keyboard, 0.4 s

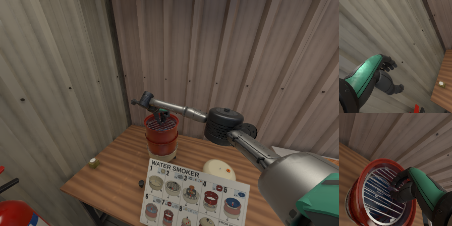R -42 372 588, 15 99 4, 44 -10 89, 14, tips 15 32 124, 24 62 126, 6 61 125, -10 40 66, -21 40 59. L -503 78 287, -21 92 31, 49 38 -79, 58, tips 15 -10 124, 21 -83 125, 4 -83 126, -13 -84 122, -27 -86 109. Base. Head -23 26. Camera 691, 1 47 88, 100 -1 0

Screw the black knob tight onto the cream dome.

R> r11 L> x1
